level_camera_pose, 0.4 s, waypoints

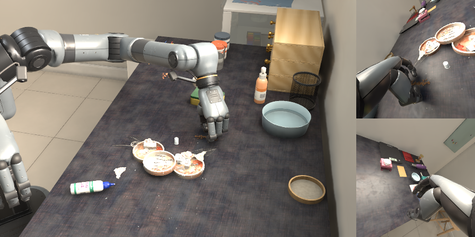R -283 492 502, 0 100 0, 52 0 -85, 43, tips 17 17 123, 26 77 125, 6 77 124, -15 78 121. L 87 679 887, 0 100 0, -35 0 94, 11, tips 17 -27 108, 26 -66 109, 6 -44 75, -13 -40 67. Camera 1437, 0 57 82, 100 0 0
R429623375500600500552500415043t500500500i500500500m500500500r500500500 L522670472500600500465500594011t500500500i500500500m500500500r500500500

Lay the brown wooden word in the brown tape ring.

Rm500501500 L522672472500600500465500594011t500499500i500501500r500500501
